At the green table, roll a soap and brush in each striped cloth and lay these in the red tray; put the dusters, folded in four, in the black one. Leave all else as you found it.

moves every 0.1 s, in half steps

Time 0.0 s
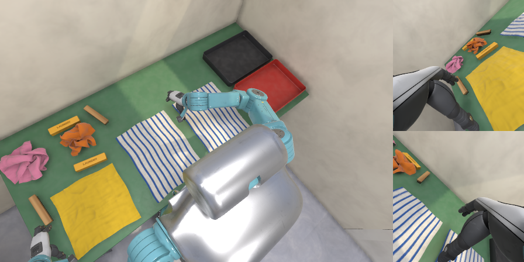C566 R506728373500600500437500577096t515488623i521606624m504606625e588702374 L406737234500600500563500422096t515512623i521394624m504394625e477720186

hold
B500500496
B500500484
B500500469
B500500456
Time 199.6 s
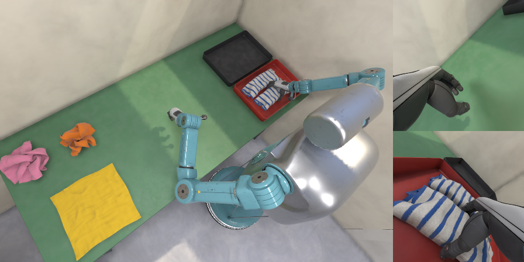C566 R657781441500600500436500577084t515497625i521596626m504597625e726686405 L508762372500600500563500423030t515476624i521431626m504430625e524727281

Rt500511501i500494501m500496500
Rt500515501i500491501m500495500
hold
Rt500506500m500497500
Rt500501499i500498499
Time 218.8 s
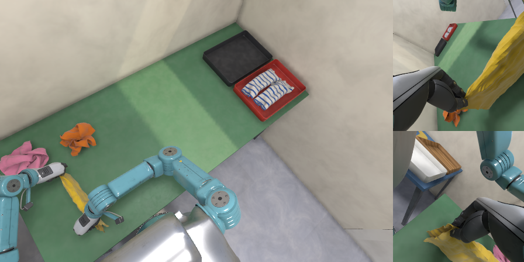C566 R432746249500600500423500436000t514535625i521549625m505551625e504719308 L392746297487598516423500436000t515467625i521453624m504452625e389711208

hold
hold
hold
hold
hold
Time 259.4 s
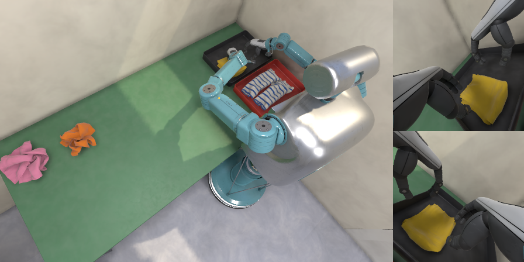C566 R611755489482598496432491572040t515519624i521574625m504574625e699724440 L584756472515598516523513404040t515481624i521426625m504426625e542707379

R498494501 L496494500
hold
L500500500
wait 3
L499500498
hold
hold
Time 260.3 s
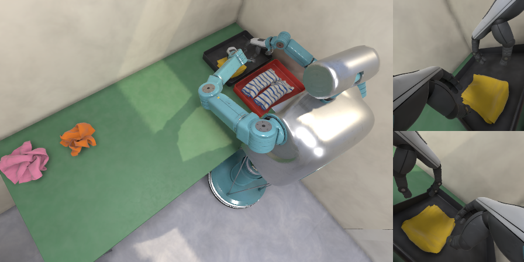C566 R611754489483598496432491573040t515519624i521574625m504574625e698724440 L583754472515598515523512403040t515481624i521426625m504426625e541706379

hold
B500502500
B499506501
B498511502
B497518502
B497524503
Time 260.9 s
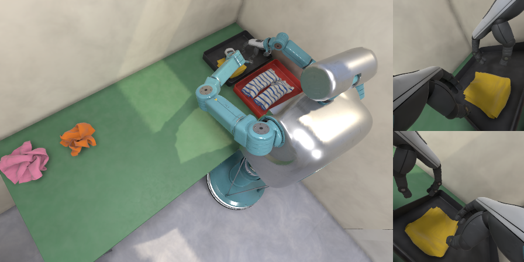C566 R608754487483598495431491572040t515519624i521574625m504574625e694724437 L580754470515598515524512404040t515481624i521426625m504426625e537706376

B496530504
B495535505
B494540506
B493545506
B492549507
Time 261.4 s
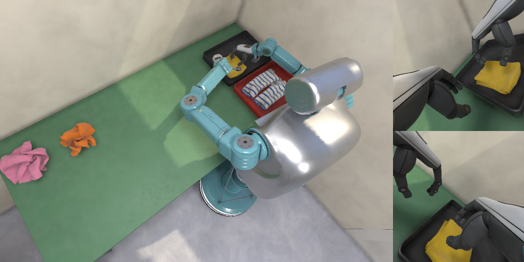C566 R588754473483598495430491571040t515519624i521574625m504574625e676724426 L560754455514598516526512404040t515481624i521426625m504426625e521706361

B492554508
B491558508
B491561508
B490563509
B490566509
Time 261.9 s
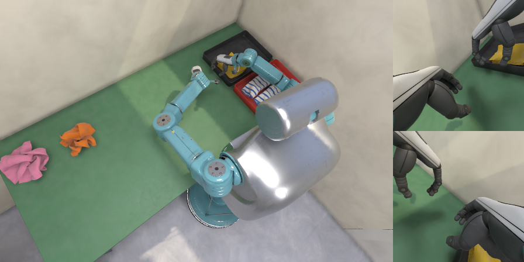C566 R558754450483598495428491569040t515519624i521574625m504574625e648724406 L531754431514598516529512405040t515481624i521426625m504426625e495706336

B490568509
B490570510
B489570510
B489571510
B489571510
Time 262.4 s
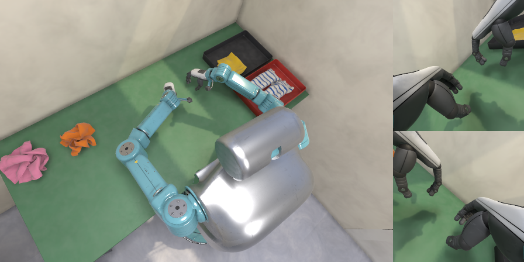C566 R523754422483598494425491566040t515519624i521574625m504574625e615724381 L497754402513598517532512406040t515481624i521426625m504426625e465706305

B489570510
B489569509
B490567509
B490565509
B490563509
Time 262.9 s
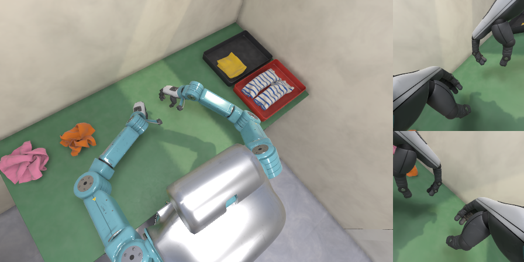C566 R491754393483598493423491563040t515519624i521574625m504574625e584724356 L465754372513598517536512407040t515481624i521426625m504426625e437706275

B491560508
B492556508
L501502502 B492552507
B493548507
B494543506
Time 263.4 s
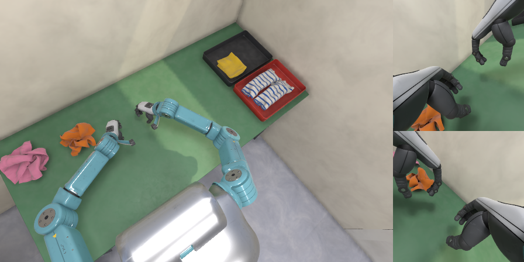C566 R465754369484598493421491561040t515519624i521574625m504574625e560724334 L440754347512598518539512408040t515481624i521426625m504426625e415707249

B494538505
L501500502 B495532504
B496527504
B497522503
B498516502
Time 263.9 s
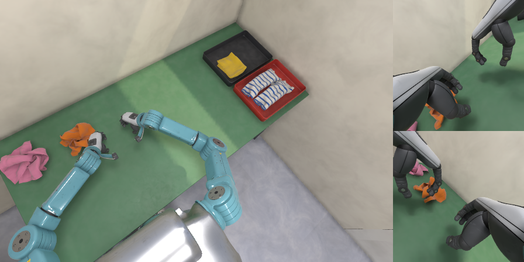C566 R452754355484598493420491559040t515519624i521574625m504574625e547724322 L427754333512598518540512409040t515481624i521426625m504426625e403707234

B498509502
hold
hold
hold
hold
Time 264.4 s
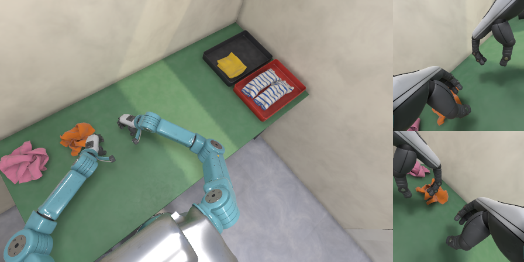C566 R450754353484598493420491559040t515519624i521574625m504574625e545724320 L425754331512598518540512409040t515481624i521426625m504426625e401706232

hold
hold
hold
L482502496496494502500t500505500i500494500m500494500
L461506491494486506500t500510500i500490500m500490500
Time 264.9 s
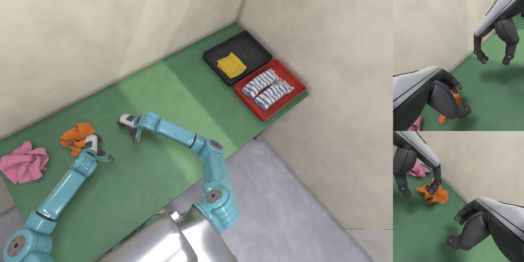C566 R450754353484598493420491559040t515519624i521574625m504574625e545724320 L423754330510598517543511410045t515483624i521423625m504423625e401706232

L441508487491480509500
L428510484490476510500
L423510484490474510500
L423512487490474510500
L425518491490474510500
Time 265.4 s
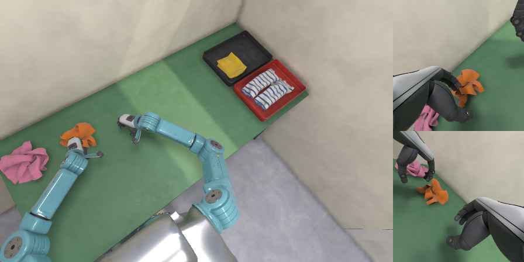C566 R450754353484598493420491559040t515519624i521574625m504574625e545724320 L403758326499600508561507421060t515491624i521416625m504416625e400705231

L428524498490474507500e511492517
L431534510494476501500e523494526
L434540517496478497500
L447536515497480499500
L460528510497486499500
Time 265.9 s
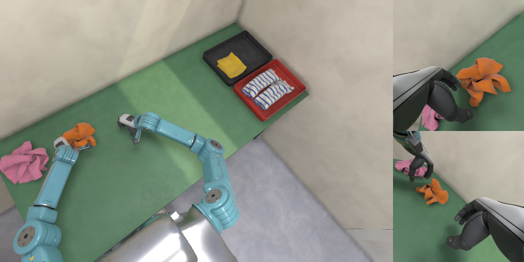C566 R450754353484598493420491559040t515519624i521574625m504574625e545724320 L386766329497600502576504435060t515491624i521416625m504416625e407704239

L479516507500492500500
hold
hold
hold
L499510498
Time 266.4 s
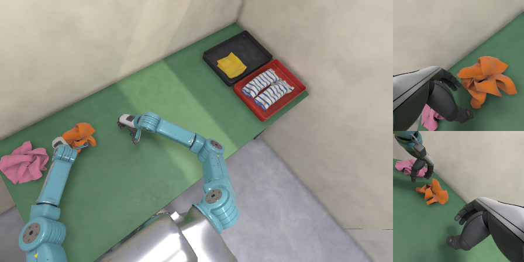C566 R450754353484598493420491559040t515519624i521574625m504574625e545724320 L384768329497600503578504437060t515491624i521416625m504416625e410704241

L499522498
L499532498
L497534499
L497530499
L499524498
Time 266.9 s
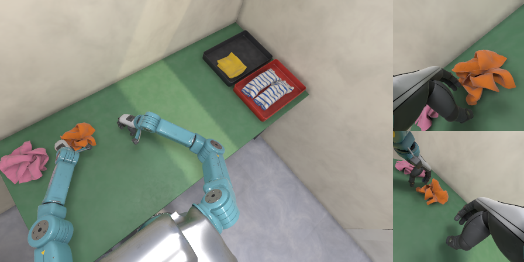C566 R450754353484598493420491559040t515519624i521574625m504574625e545724320 L384776329497600503578504437060t515491624i521416625m504416625e414707242

L499514498
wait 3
L500500500
hold
L500504500
L500508500
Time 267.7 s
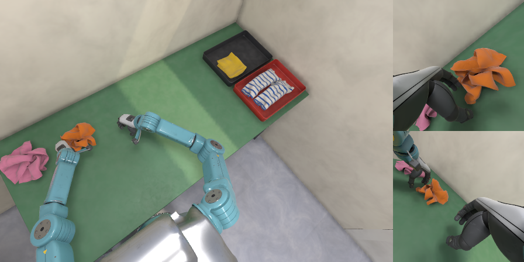C566 R450754353484598493420491559040t515519624i521574625m504574625e545724320 L384777329497600503578504437060t515491624i521416625m504416625e416707243

L500510500
L497510499
L497510499
L499508498
hold
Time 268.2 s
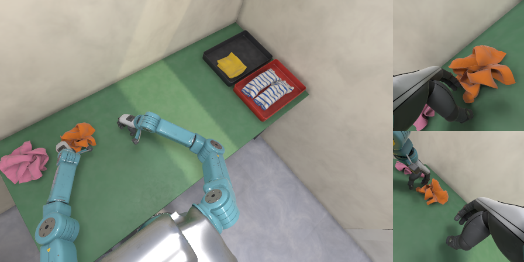C566 R450754353484598493420491559040t515519624i521574625m504574625e545724320 L383780329497600503578504437060t515491624i521416625m504416625e418708244

L499502498
L500502500
hold
hold
hold
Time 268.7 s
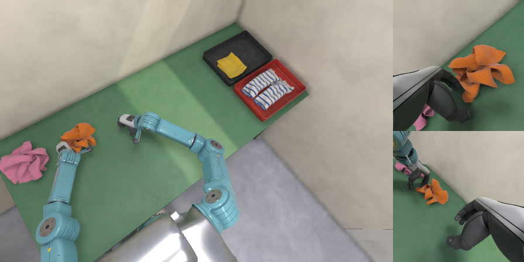C566 R450754353484598493420491559040t515519624i521574625m504574625e545724320 L383780328497600503578504437060t515491624i521416625m504416625e419708244

R500508500e494518494 L501508502e506518499
R500518500e491536487 L501518502e509540495
R500520500e489540488 L500522500e510550493
Re490526490 L497508499e511536494
Le510516497
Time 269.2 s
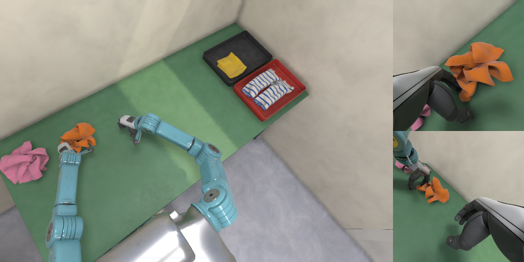C566 R450757353484598492420491559040t515519624i521574625m504574625e543731318 L383783329498600502578503437060t515491624i521416625m504416625e421716243

hold
hold
R500502500
hold
L504500503
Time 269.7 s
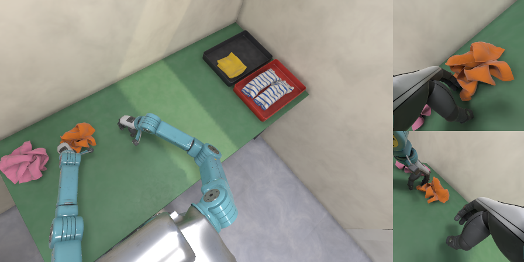C566 R450757353484598493420491559040t515519624i521574625m504574625e543731317 L383783328497600502578504437060t515491624i521416625m504416625e421717243

L505500504
L507502505
L505502504
hold
L503502501
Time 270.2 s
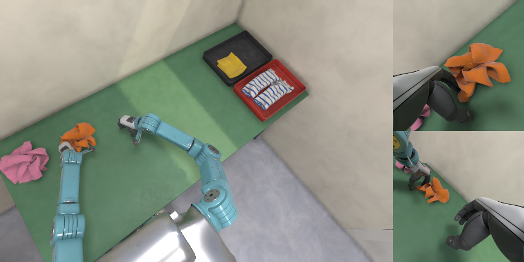C566 R450757353484598493420491559040t515519624i521574625m504574625e543731317 L384783329497600502578504437060t515491624i521416625m504416625e423715245

hold
hold
Lt501495500i500503500m500503500
Lt501493500i500505500m500505500
Li500505500m500505500
Lt500495500i500505500m500505500
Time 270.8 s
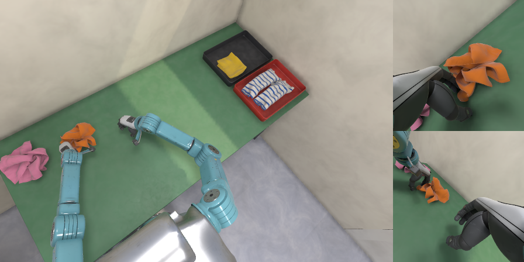C566 R450757353484598493420491559040t515519624i521574625m504574625e543731317 L385783329497600502578504437051t515487624i521421625m504420625e423715245

Lt500495500i500505500m500505500
Li500505500m500505500
Li500505500m500505500
Lt500496500i500505500m500505500
Lt500495500i500505500m500505500
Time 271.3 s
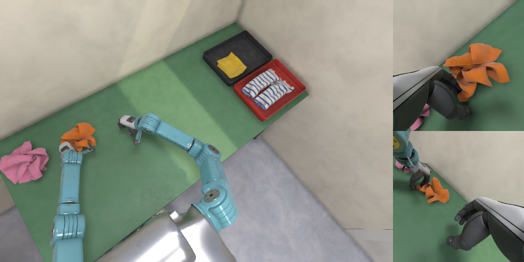C566 R450757353484598493420491559040t515519624i521574625m504574625e543731317 L385783329497600502578503437041t515484624i521428625m504428625e423715245

Li500505500m500505500
Lt500495500i500505500m500505500
Lt500495500i500505500m500505500
Lt500495500i500505500m500505500
Lt500494500i500505500m500505500
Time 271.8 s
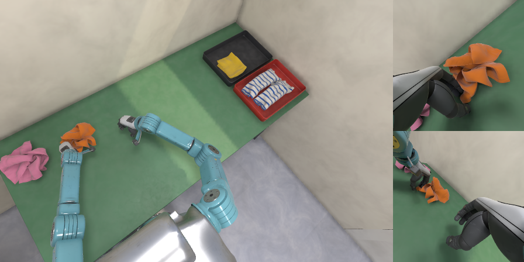C566 R450757353484598493420491559040t515519624i521574625m504574625e543731317 L385783329497600502578503437029t515479625i521435625m504435625e423715245

Lt500494500i500505500m500505500
Lt500494500i500505500m500505500
Lt500494500i500505500m500505500
Lt500493500i500506500m500505500
Lt500493500i500506500m500505500
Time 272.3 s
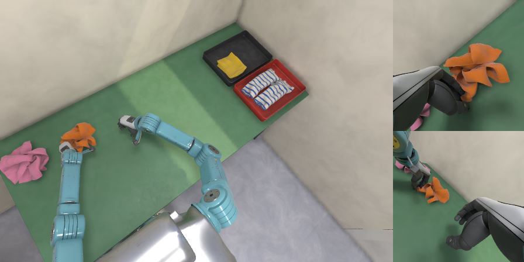C566 R450757353484598493420491559040t515519624i521574625m504574625e543731317 L385783329497600503578504437015t515473625i521443626m504443625e423715245

Lt500493500i500506500m500505500
Lt500492500i500506500m500505500
Lt500492499i500506499m500505500
Lt500492499i500507498m500506499
Lt500492499m500506499
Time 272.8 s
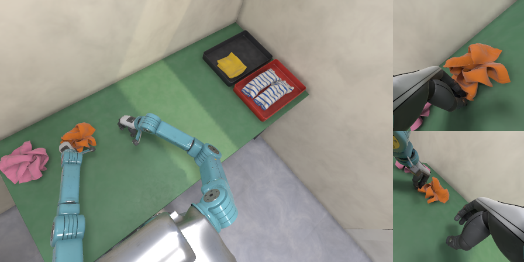C566 R450757353484598493420491559040t515519624i521574625m504574625e543731317 L385783329497600503578504437000t515465625i521450625m504451625e423715245

Lm500504500
Lt500493499
Lt500496499i500501500
Lt501491498i499504499m500501499
Lt501487496i499508497m500503498
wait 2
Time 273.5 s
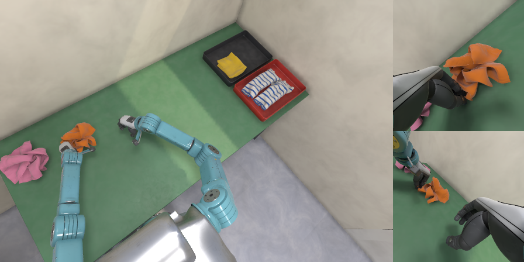C566 R450757353484598493420491559040t515519624i521574625m504574625e543731317 L385783329497600503578504437000t515462625i522450626m504454625e423715245

Lt501488496
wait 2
L499488498e483504489
L501472497e467512477
L505456493501504502500e457518466
L511450487502506504500e453520459
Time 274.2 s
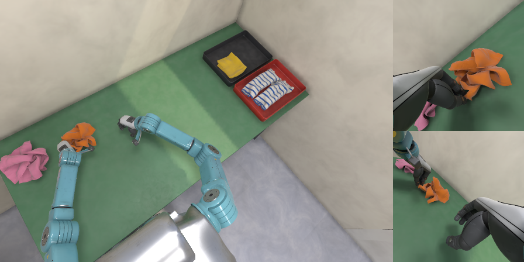C566 R450757353484598493420491559040t515519624i521574625m504574625e543731318 L385776328496600503577505436000t515461625i522450626m504454625e417718240

L515448481505508504500e455520454
L514452476505510504500
L513458477505510504500
L511468483502506504500
L504482491501504502500
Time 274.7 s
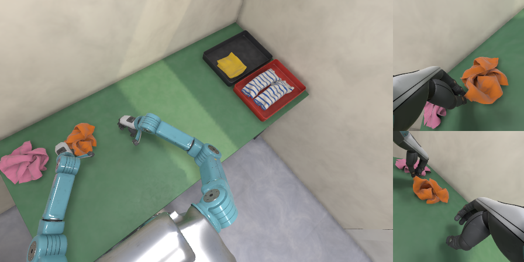C566 R450757353484598493420491559040t515519624i521574625m504574625e543731317 L389765323492599507571510431000t515461625i522450626m504454625e408722229

hold
L500500500
hold
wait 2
L499500503
hold
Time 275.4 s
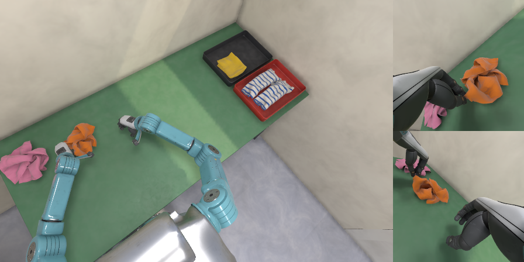C566 R450757353484598493420491559040t515519624i521574625m504574625e543731317 L389765323493599507571510430000t515461625i522450626m504454625e407722229

hold
hold
R506500490504496503500 L503484496504502503500
R514500479508492502500 L504468491505504504500
R521500468513490502500 L509454486506508506500
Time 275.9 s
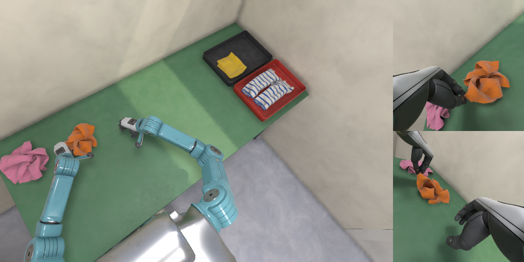C566 R452757350483598496418488556040t515519624i521574625m504574625e545731317 L389761322490599510569514429000t515461625i522450626m504454625e406723227

R526500463516488505500 L509444484509510509500
R527500461516486505500 L509438484511510508500
R527498461516486505500 L509438484509510509500e472492477
R526498459514486506500 L509440484509510509500
R524500460513486507500 L509440484509510509500
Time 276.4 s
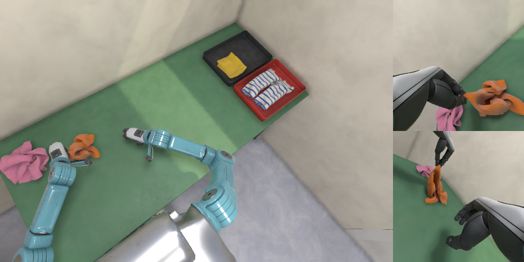C566 R458757340477597508413476542040t515519624i521574625m504574625e558733313 L392744318484597520561526425000t514461625i522450626m504454625e399722221

R519498460509486509500 L510440481511510508500
R518496461507486512500 L509440479513510507500
R514494463505486513500 L508442477513508507500
R511494462503486514500 L510442476512508509500
R511494462503486514500 L510442476512508509500
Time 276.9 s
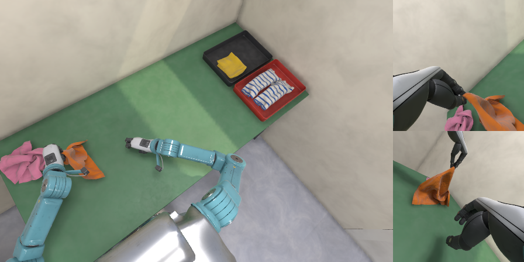C566 R462755331466594510411465530040t515519624i521574625m504574625e570732308 L394730313479593531553538424000t514461625i522450626m504454625e394721214

R511494462503486514500 L510440476514508509500e480486476
R512494464502486512500 L510440476513508507500e479484477
R511496462502486512500 L510442476513508507500
R511496462503486514500 L510444476513508507500
R512494464503486514500 L510442476514508509500
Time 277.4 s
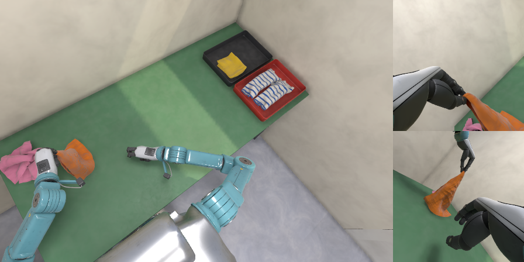C566 R464754320453588508414453518040t515519624i521574625m504574625e579729305 L396714307475586544544551426000t514461625i522450626m504454625e390717209

R512494464503486514500 L510442476514510509500
R512496464504486512500 L510444476513510507500
R510496467503488510500 L508452482510506506500
R507496476502490508500 L506464486507504505500
L502480492
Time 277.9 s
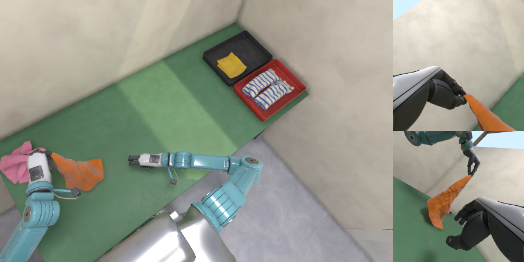C566 R467752311443582505418443506040t515519624i521574625m504574625e586724304 L399699302473579555535561429000t514461625i522450626m504454625e387715205

R501500497499498503500
L500500500500500500500
R500500500
hold
hold
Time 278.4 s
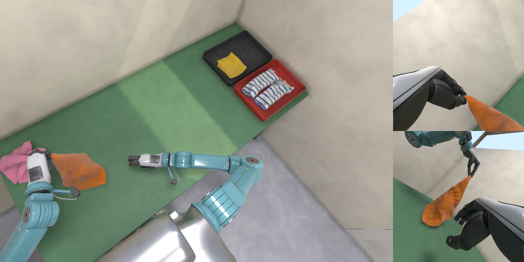C566 R467752311443582504418443506040t515519624i521574625m504574625e586724304 L399699302473579555534561429000t514461625i522450626m504454625e387714205

hold
hold
hold
hold
hold
